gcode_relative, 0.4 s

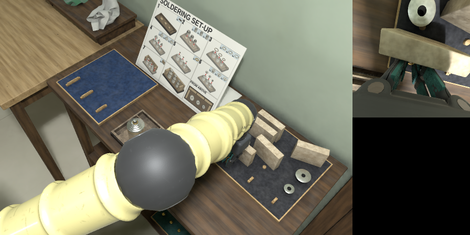R 751 -497 33, 0 0 -100, -19 -98 0, 15. Camera 199 -687 977, 49 36 -79, 60 -80 0

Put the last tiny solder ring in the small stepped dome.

G91 G1 X-1.9 Y-0.1 Z18.9 A0.0 B0.0 C0.0 S12.7
